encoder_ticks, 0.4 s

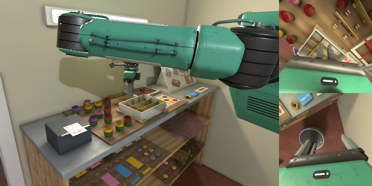R joints 143 80 -124 124 -73 100 -137, 412 -406 1074, 0 0 -100, 0 -100 0, 110. L joints 96 44 -104 102 -88 79 -77, 585 213 898, -1 -1 -100, 71 -70 0, 14. Torso joints 592. Base. Camera -106 654 1195, 77 -55 -33, -57 -82 4
3672,2957,632,3464,1217,3184,493,110,3135,2544,864,3208,1051,2947,1171,14,592,0,0,2048

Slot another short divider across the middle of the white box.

3673,2958,632,3464,1217,3185,493,110,3119,2491,875,3082,1062,2950,1437,14,592,0,0,2048
